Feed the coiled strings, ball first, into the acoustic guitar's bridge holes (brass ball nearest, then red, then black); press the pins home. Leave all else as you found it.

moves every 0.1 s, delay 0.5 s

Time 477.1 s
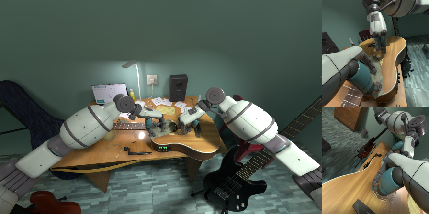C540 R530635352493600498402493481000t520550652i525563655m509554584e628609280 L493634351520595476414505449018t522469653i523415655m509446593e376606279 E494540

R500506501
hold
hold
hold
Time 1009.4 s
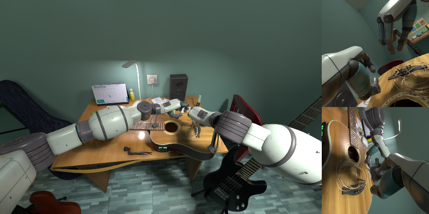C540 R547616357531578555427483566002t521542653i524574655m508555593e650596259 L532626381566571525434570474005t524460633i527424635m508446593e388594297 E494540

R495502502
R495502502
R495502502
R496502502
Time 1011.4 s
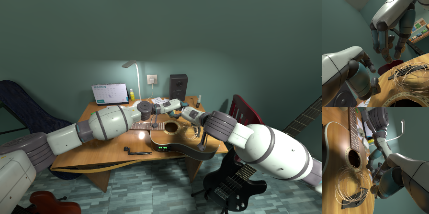C540 R539619361531578555427483566002t521542653i524574655m508555593e642605265 L532626381566571525434570474005t524460633i527424635m508446593e388594297 E494540

R500504500
hold
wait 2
R502506500
R503511501
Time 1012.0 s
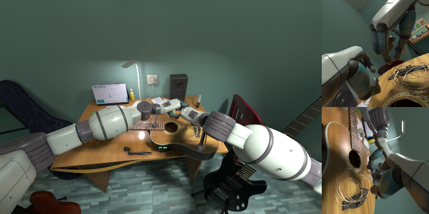C540 R538620361531578555427483566002t521542653i524574655m508555593e642605265 L532626381566571525434570474005t524460633i527424635m508446593e388594297 E494540

R503513501
R501511501
R501509500
R501508500
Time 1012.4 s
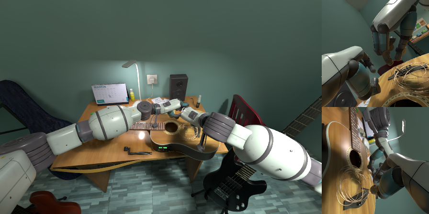C540 R538621361531578555427483566002t521542653i524574655m508555593e642605265 L532626381566571525434570474005t524460633i527424635m508446593e388594297 E494540

R501507500
R501507500
R501507500
R501507500
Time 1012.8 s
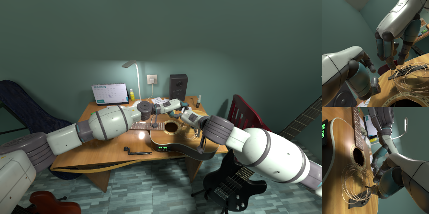C540 R539626362531578555427483566002t521542653i524574655m508555593e642605263 L532626381566571525434570474005t524460633i527424635m508446593e388594297 E494540

hold
R501502500
hold
hold
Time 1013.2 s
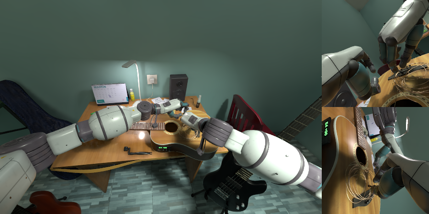C540 R540628362531578555427483566002t521542653i524574655m508555593e642606262 L532626381566571525434570474005t524460633i527424635m508446593e388594297 E494540

R500500500
Rt500499501
hold
hold
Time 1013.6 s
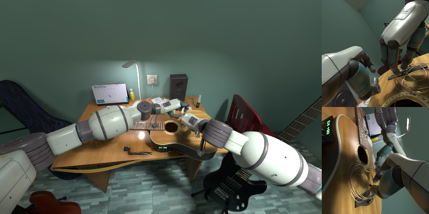C540 R540630361531578555427483566002t521542653i524574655m508555593e643607261 L532626381566571525434570474005t524460633i527424635m508446593e388594297 E494540

hold
hold
Rt501500500
hold
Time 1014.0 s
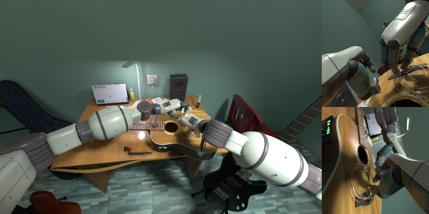C540 R540630361531578555427483566002t521542653i524574655m508555593e643607261 L532626381566571525434570474005t524460633i527424635m508446593e388594297 E494540

hold
hold
hold
hold
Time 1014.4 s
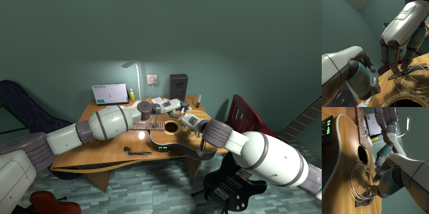C540 R540630361531578555427483566003t521542654i524574655m508555593e643607261 L532626381566571525434570474005t524460633i527424635m508446593e388594297 E494540

hold
hold
hold
hold
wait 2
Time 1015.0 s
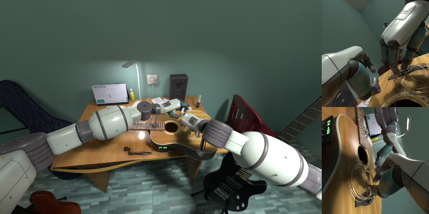C540 R540630361531578555427483566002t522542654i524574655m508555593e643607261 L532626381566571525434570474005t524460633i527424635m508446593e388594297 E494540

hold
R500502500
R501503500
R501504500t500500499
R502504500
R501505500
R502505500t499499500
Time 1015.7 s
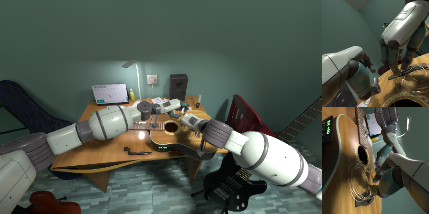C540 R540630361531578555427483566002t522542654i524574655m508555593e643607261 L532626381566571525434570474005t524460633i527424635m508446593e388594297 E494540

R501504500
R502504500t499498501
Rt499497501
Rt500496502
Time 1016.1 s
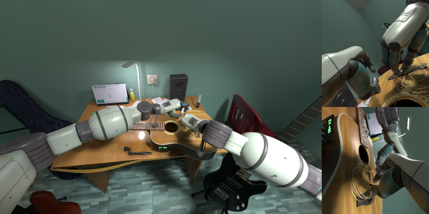C540 R540631361531578555427483566001t522543653i524574655m508555593e643607260 L532626381566571525434570474005t524460633i527424635m508446593e388594297 E494540

R501502501t500494502
hold
Rt500493502
Rt500492502i500501500
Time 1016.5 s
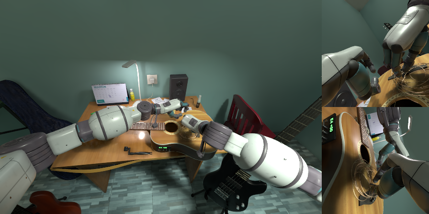C540 R541633361531578555427483566000t521544652i524574655m508555593e643607259 L532626381566571525434570474005t524460633i527424635m508446593e388594297 E494540

R501500500
R501499500t500491502
R500498500t500491502
R500497500t500491501
